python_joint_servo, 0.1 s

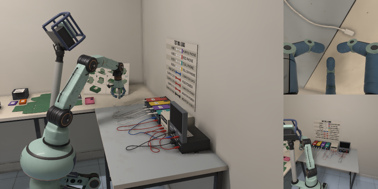R joints -46 23 79 -9 69 -40, 401 380 72, 0 2 -100, 4 100 2, 27, tips 0 -21 132, 19 11 133, -19 11 132. Torso joints 74. Base. Camera 125 -1567 710, 22 93 -30, 97 -24 -2
arm.servo_j([-0.795, 0.395, 1.372, -0.160, 1.205, -0.696])
arm.gripper.move(0.027)
arm.move_thumb(0.000, -0.021, 0.132)
arm.move_index(0.019, 0.011, 0.133)
arm.move_middle(-0.019, 0.011, 0.132)
torso.move(0.074)
base.move(0.000, 0.000, 0.000)

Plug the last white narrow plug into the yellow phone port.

arm.servo_j([-0.855, 0.408, 1.386, -0.180, 1.199, -0.813])
arm.gripper.move(0.028)
arm.move_thumb(0.000, -0.022, 0.133)
arm.move_index(0.019, 0.011, 0.132)
